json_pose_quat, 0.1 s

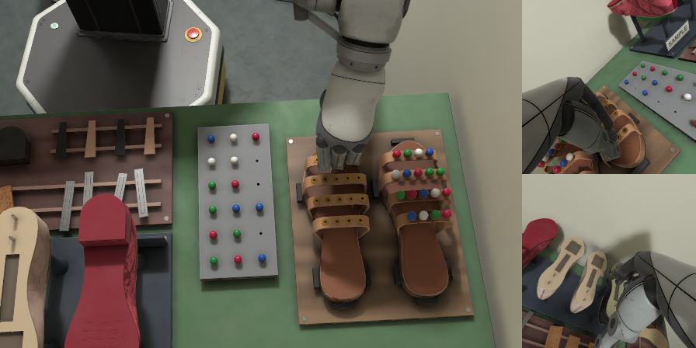R 630 56 301, 0 0 -100, 100 0 0, 104, tips 9 -10 133, 25 112 135, 7 113 135, -11 113 131. L 520 538 72, 7 -1 -100, -99 12 -7, 0, tips 18 -40 123, 19 -61 124, 7 -47 73, -11 -45 65. Base. Camera 862 483 839, -37 -5 -93, -9 100 -2
{"right": {"position": [0.630, 0.056, 0.301], "rotation": [0.000, -0.707, -0.707, 0.001], "gripper": 0.104, "thumb": [0.009, -0.010, 0.133], "index": [0.025, 0.112, 0.135], "middle": [0.007, 0.113, 0.135], "ring": [-0.011, 0.113, 0.131]}, "left": {"position": [0.520, 0.538, 0.072], "rotation": [0.025, -0.662, 0.749, -0.027], "gripper": 0.000, "thumb": [0.018, -0.040, 0.123], "index": [0.019, -0.061, 0.124], "middle": [0.007, -0.047, 0.073], "ring": [-0.011, -0.045, 0.065]}, "base": [0.000, 0.000, 0.000]}

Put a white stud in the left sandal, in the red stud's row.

{"left": {"position": [0.519, 0.538, 0.062], "thumb": [0.018, -0.045, 0.121], "index": [0.019, -0.057, 0.122], "middle": [0.007, -0.047, 0.074]}}
